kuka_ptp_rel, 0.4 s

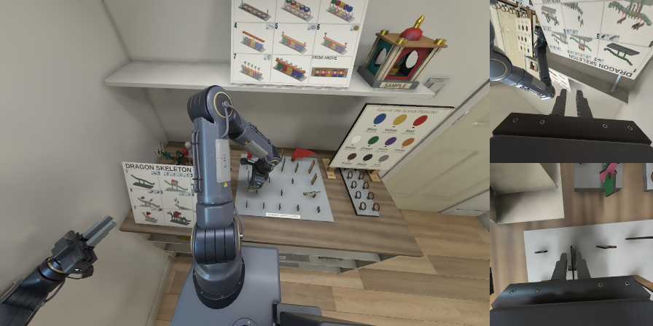R joints 79 26 -46 114 58 56 17, -21 -522 79, 31 0 -95, -1 -100 0, 16. L joints -4 78 37 72 45 69 63, 398 -231 271, -56 -82 14, 82 -57 -8, 18. Torso joints 531. Base. Head -86 49. Camera -22 -80 761, 5 -65 -76, -100 -7 0

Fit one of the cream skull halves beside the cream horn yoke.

R: PTP_REL {A1 4.00, A2 7.21, A3 4.91, A4 -0.71, A5 8.16, A6 -2.27, A7 -6.93}
